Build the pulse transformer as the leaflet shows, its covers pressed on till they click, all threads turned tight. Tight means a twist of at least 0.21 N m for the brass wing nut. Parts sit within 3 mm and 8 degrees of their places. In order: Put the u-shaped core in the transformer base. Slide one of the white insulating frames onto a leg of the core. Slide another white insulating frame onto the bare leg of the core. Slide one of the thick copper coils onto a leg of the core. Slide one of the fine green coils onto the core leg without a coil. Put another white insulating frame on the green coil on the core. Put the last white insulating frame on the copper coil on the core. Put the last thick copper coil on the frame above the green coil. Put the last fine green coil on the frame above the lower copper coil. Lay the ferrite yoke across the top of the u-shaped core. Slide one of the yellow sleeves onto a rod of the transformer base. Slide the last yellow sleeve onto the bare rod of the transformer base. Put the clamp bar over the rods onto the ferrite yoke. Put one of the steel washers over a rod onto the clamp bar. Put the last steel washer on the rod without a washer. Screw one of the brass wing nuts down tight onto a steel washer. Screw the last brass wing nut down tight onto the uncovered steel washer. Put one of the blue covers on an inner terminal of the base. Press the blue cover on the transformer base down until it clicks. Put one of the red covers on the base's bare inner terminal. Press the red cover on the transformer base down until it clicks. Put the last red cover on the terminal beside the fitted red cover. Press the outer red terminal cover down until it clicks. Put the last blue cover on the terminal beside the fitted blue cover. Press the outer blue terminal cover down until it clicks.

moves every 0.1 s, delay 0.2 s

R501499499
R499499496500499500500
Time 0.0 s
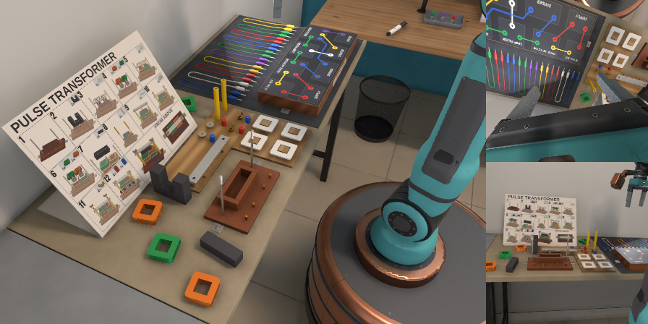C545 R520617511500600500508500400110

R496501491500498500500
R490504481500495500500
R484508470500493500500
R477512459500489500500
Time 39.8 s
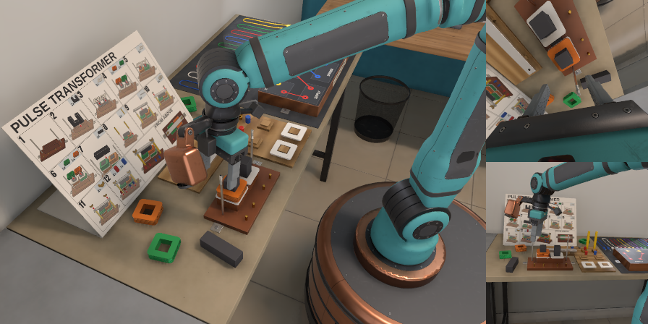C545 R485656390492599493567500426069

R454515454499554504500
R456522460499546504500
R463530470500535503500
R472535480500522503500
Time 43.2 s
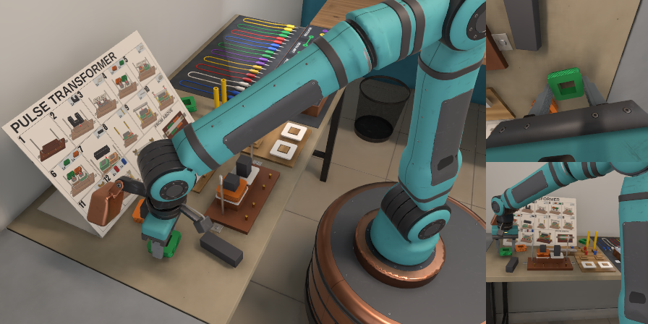C545 R459677368484599505469500405055

R526470550501543500500
R530473556501548500500
R531475558501550500500
R533476557501550500500
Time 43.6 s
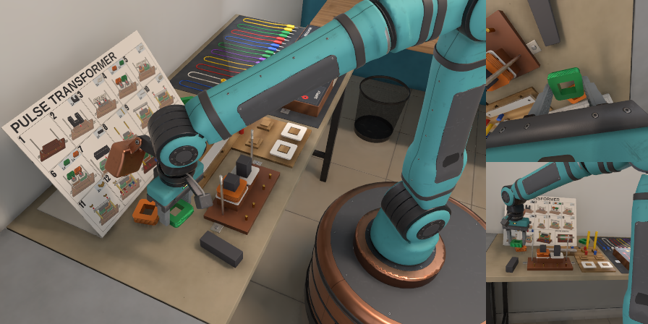C545 R465668381486599510436499423055

R536477555501550500500
R540477549501550499500
R546477542500549499500
R551480533500546499500
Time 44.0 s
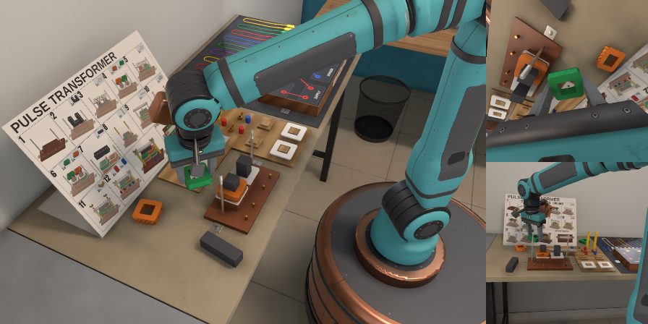C545 R476660400494599516405499470055

R553486525500542499500
R548495518501536499500
R539506512501528499500
R526513507501518500500
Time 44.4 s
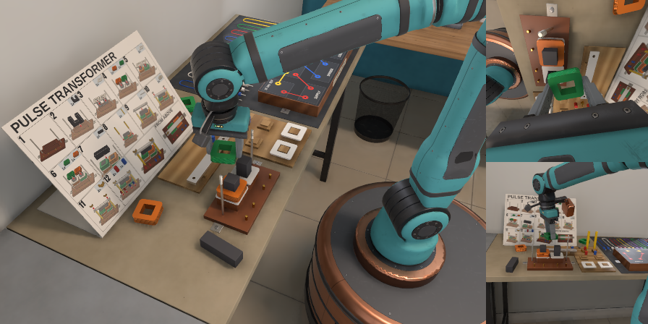C545 R491654411503599516402499521055

R515516504500510500500
R507513501
hold
R501502500
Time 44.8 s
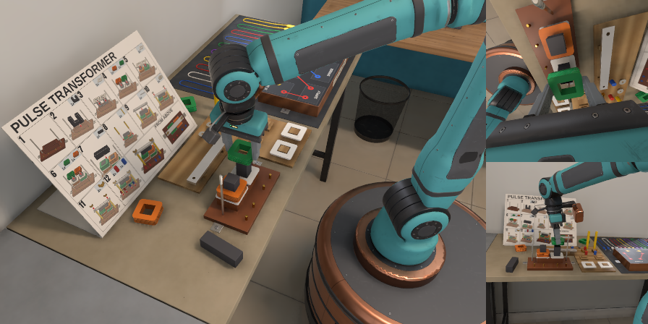C545 R500659413507599516409500541055

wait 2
R501499500
R501500499500500499500
R501501499
R501503500
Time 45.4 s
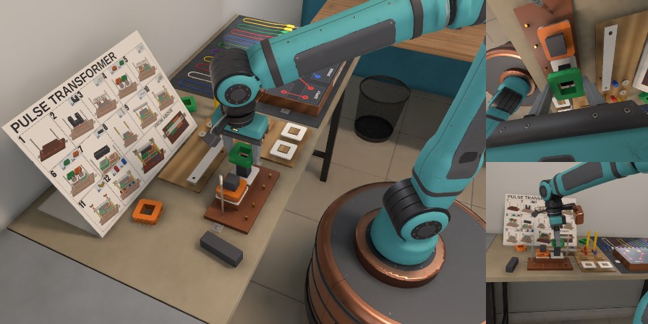C545 R500660413507599516409500542055

R501503500
R501504500
R501504500
R501504500
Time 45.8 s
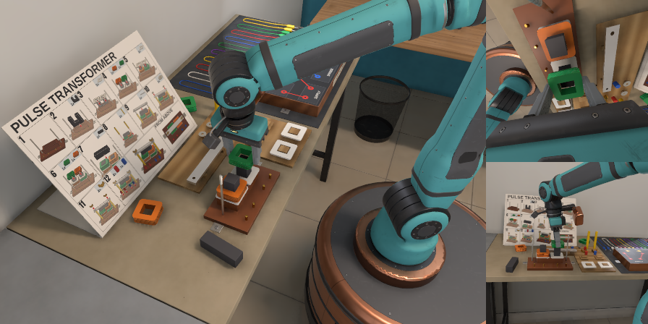C545 R500662413508598516409500542055

R501503500
hold
hold
hold
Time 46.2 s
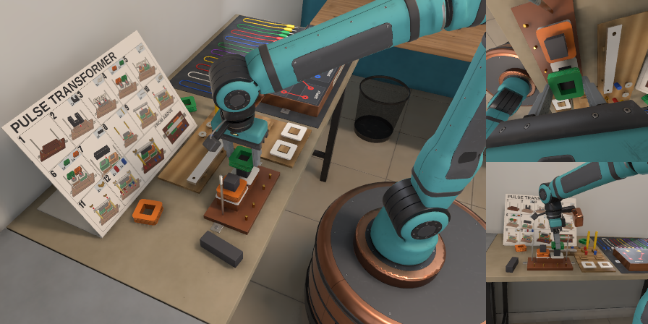C545 R500663413508598516409501542055

R500503500
R500508500
R501516500
R501521500
R501521501
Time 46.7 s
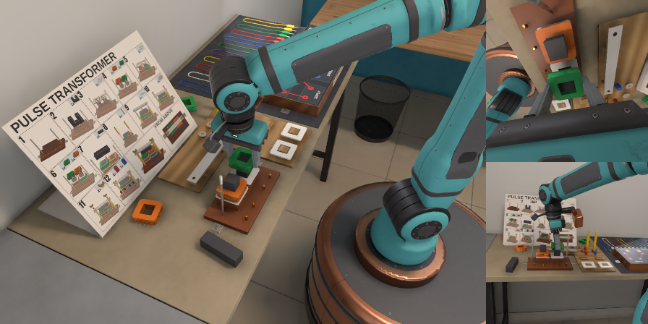C545 R500665413508598516409501542055

R501517500
R501510500
hold
hold
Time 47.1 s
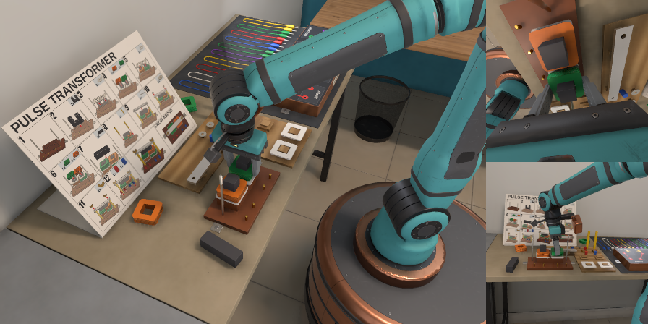C545 R500672413508598516409501542055

hold
R501500500500500500514
R501499500
hold
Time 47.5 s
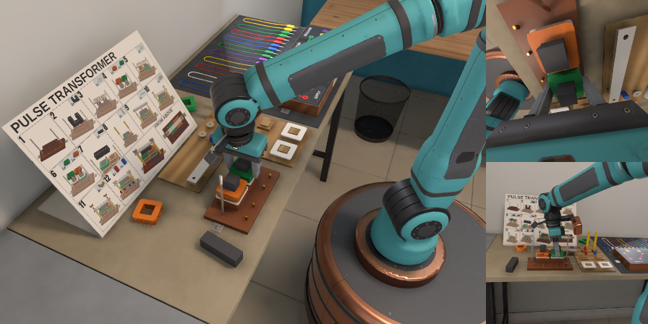C545 R500673413508598516409500542061

hold
R501496500
R501490500
R501480501
R501468501
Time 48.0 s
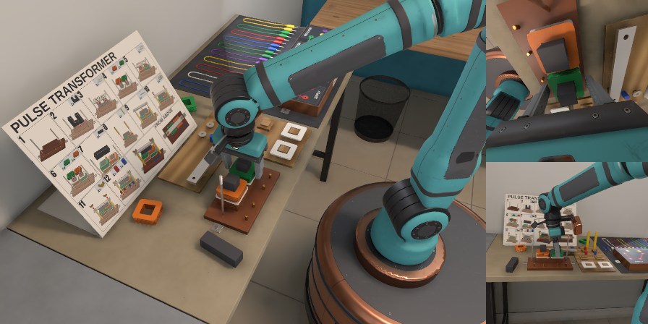C545 R500672413508598516409500542069

R504461505
R510461511499500501500
R518469522498500501500
R526482532497500502500
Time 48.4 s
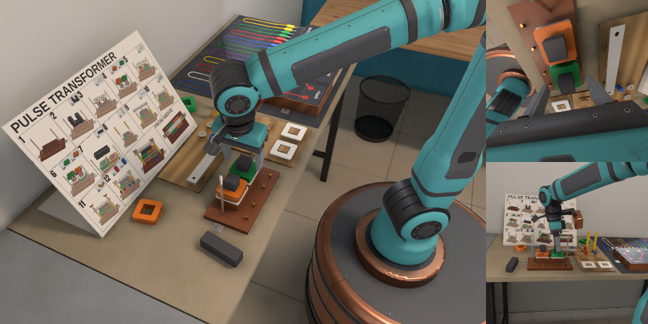C545 R500664413508598516409500542069

R532495541496500502500
R537504547495500502500
R540508550495500502500
R541510551496500502500
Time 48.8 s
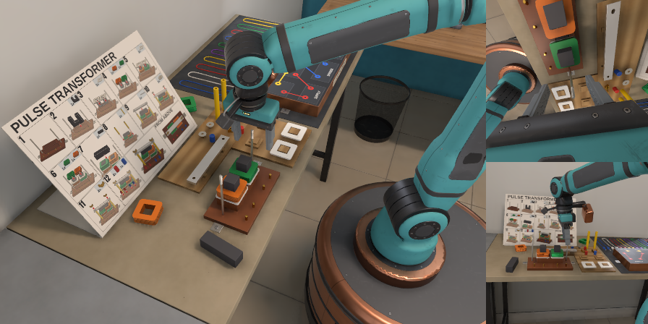C545 R507657422506599513409500542069

R541511551496500503500
R541511551496499503500
R540514550496499502500
R537518546497500502500
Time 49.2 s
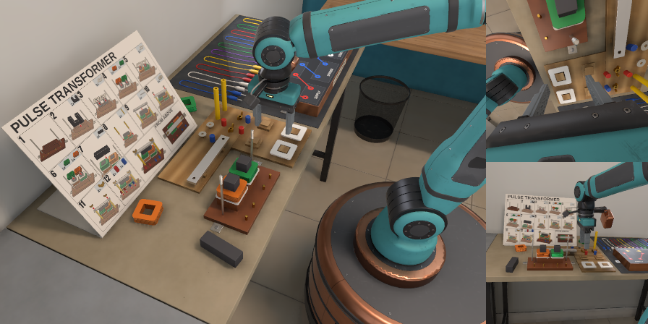C545 R520660439503600506409500542069

R530523538497500501500
R523528528498500501500
R515529518
R508526509
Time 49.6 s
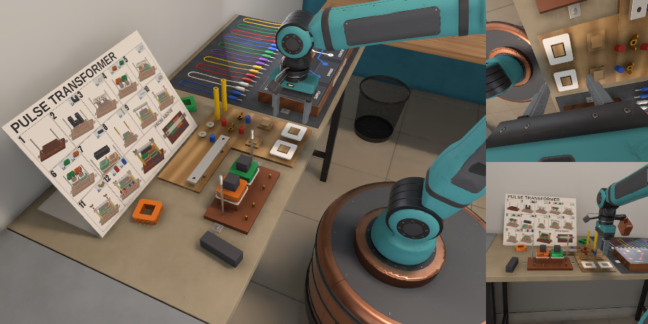C545 R532666455501600501409500541069

R504518504
hold
hold
hold
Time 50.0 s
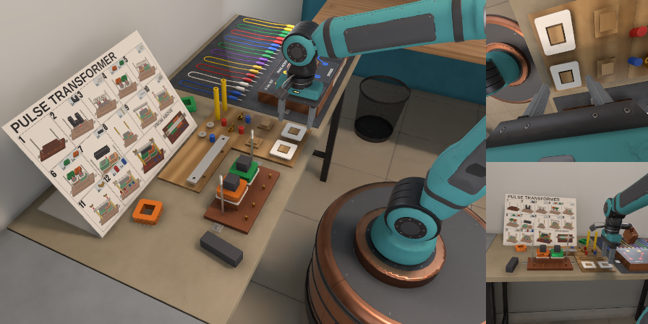C545 R535675459500600500409500541069

hold
R500502498
R499504497500501501500
R499509496
R499513497
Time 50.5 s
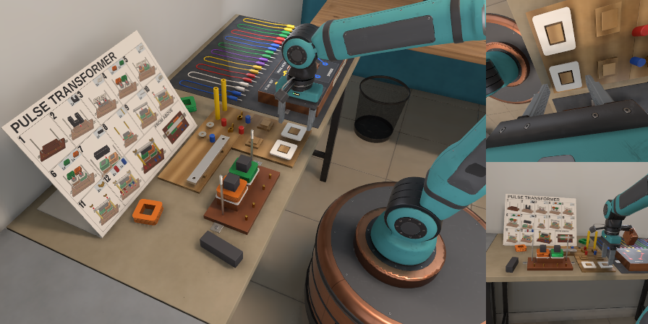C545 R535676459500600500409500541069

R500513498500501500500
R500510499
R501506500
hold
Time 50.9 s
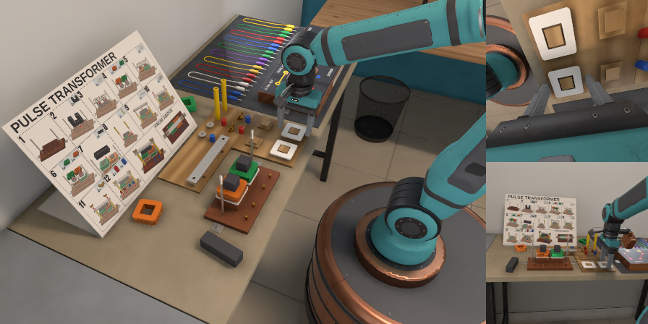C545 R535680458500600500409500542069

hold
hold
hold
R501499499500500500460
R501499499500500500460
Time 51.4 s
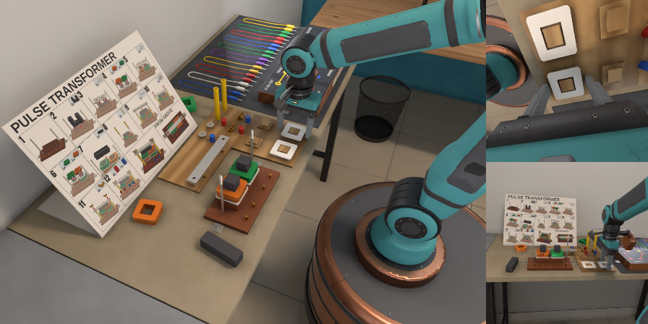C545 R535681458500600500409500542069

R501499500500500500460
R501499500500500500490
R500496500500500500490
R500490500500500500490
R498479497
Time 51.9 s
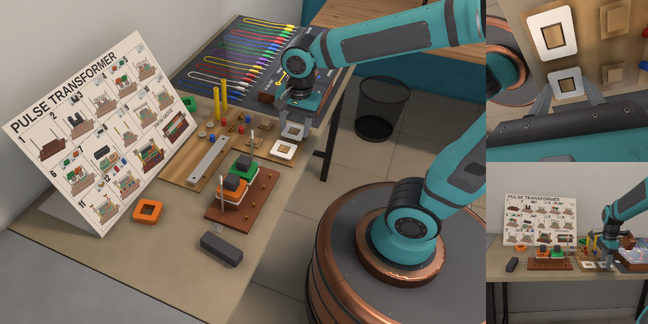C545 R535681458500600500409500542057

R495468492
R489458484
R482452475
R475449467
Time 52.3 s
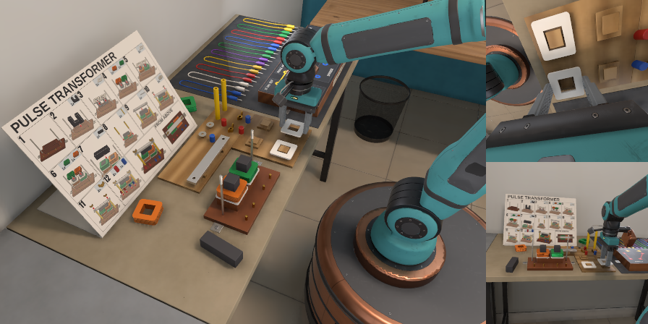C545 R534676457500600500409500542057

R470449461
R467452457
R464456453
R462462450
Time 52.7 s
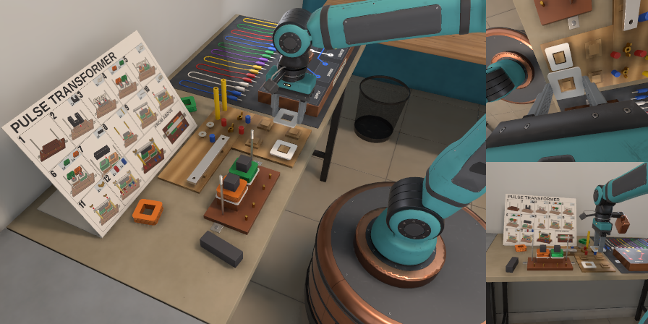C545 R527660448500600501409500542057

R460468448
R460477447499499500500
R461485448
R465500454
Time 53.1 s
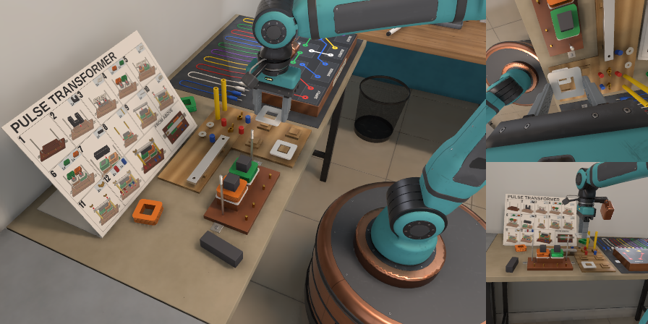C545 R514647432500600501409500542057

R473517464
R482533476
R490544486499500501500
R496543494
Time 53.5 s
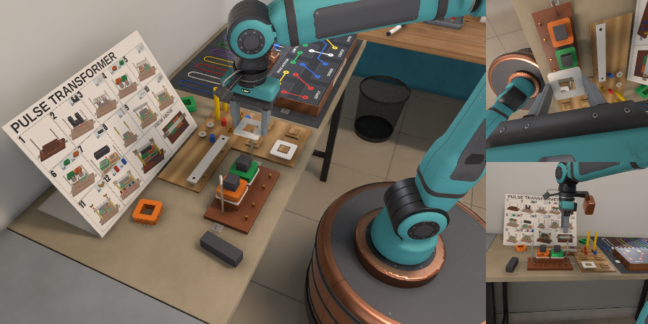C545 R503645416501600501409500542057

R499535498
R501523500
R501512500
hold
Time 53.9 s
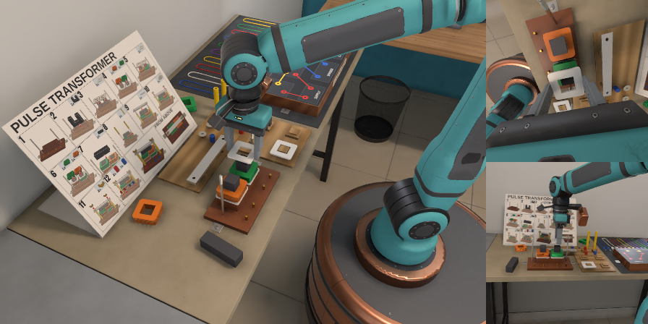C545 R500659413500600500409500542057

hold
R501499500
hold
hold
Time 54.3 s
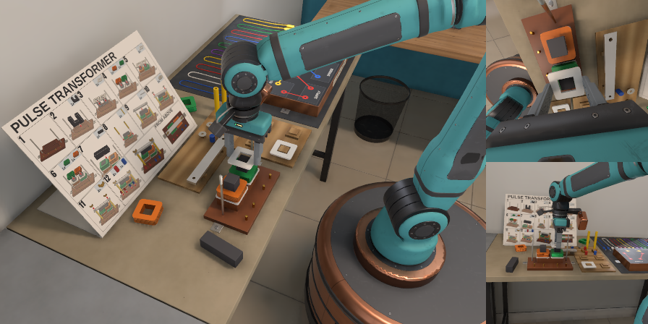C545 R500662413500600500409500542057

R501500500
R501501500
R501503500
R501504500
R501506500
R501506500
R501506500
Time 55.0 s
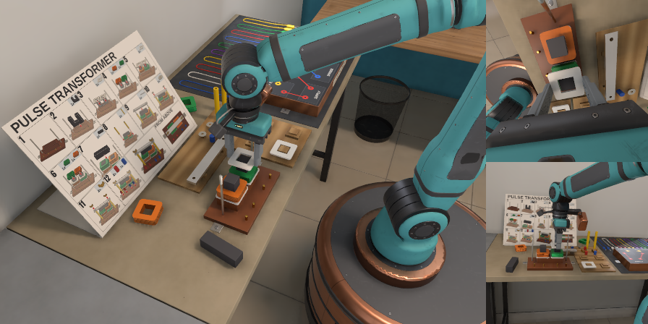C545 R500663413500600500409500542057

R501506500
R501506500
R501506500
R500506500
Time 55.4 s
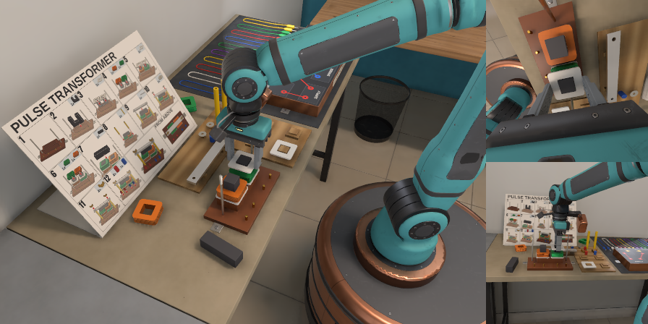C545 R500666413500600500409500542057

R500506500
R501507500
R501506500
R501504500
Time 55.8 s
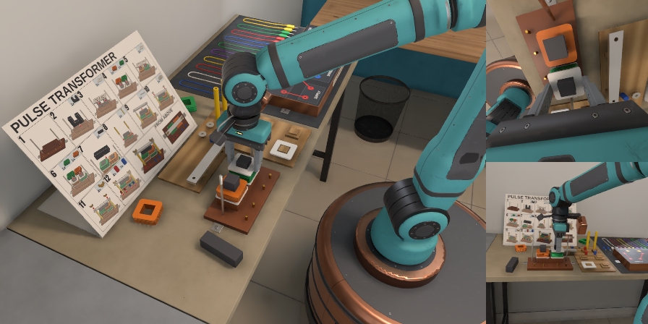C545 R500668413500600500409500542057

hold
hold
hold
R501499500500500500512
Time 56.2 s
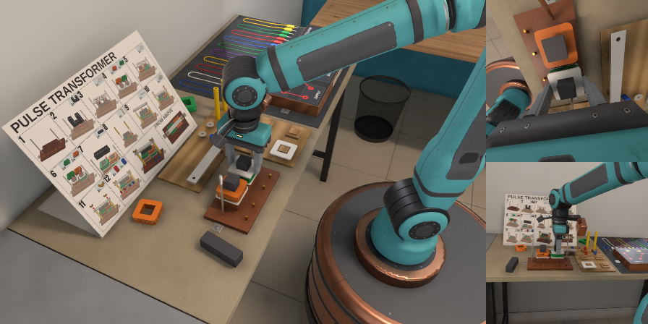C545 R500670413500600500409500542057

R501498500
R501492500
R502486501
R506479506
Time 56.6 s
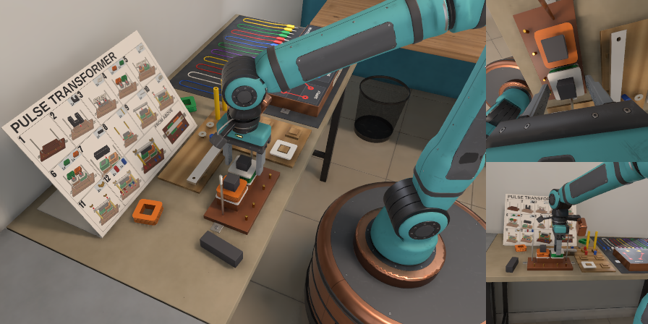C545 R500670413500600500409500542069

R512476513501500500500
R522477524502500499500
R531483535504500498500
R540492544505500497500
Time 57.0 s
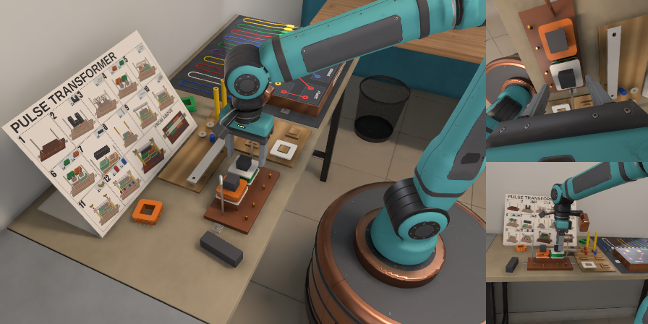C545 R503663417500600501409500542069

R545500549506500497500
R547511547506500497500
R543519541507500497500
R535529530506500497500
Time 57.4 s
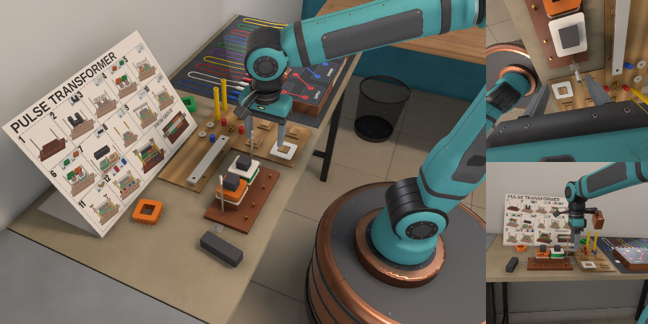C545 R514661430503600505409500542069

R525534519505500498500
R515532510
R508525504
R504514501
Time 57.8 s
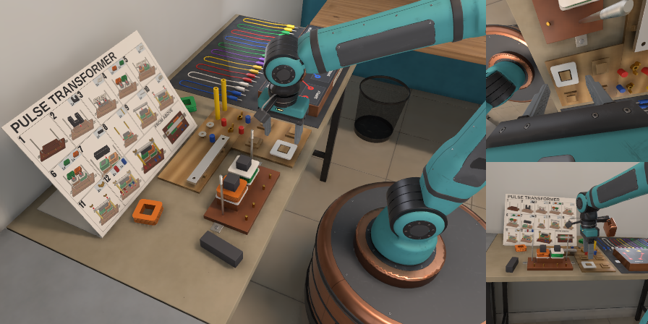C545 R525671439505599511409500542069

R502507500
R501501500
hold
hold
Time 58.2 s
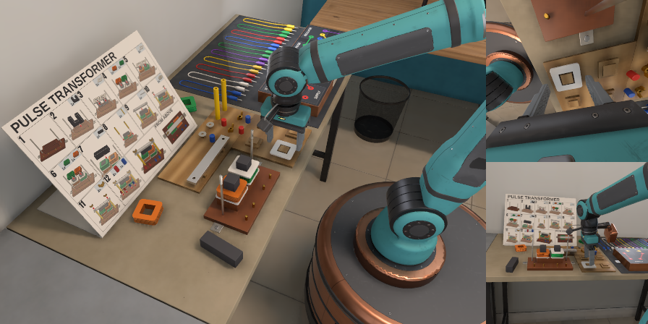C545 R526676440506599512409500542069

R500501500
R500505500
R500510500
R501513500
R501512500
R501510500
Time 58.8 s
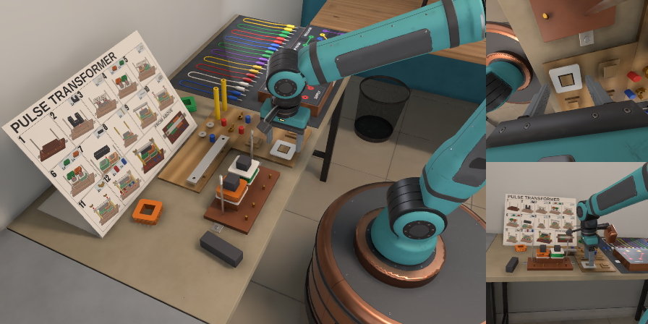C545 R526677440505599512409500542069

hold
hold
R501500500
hold
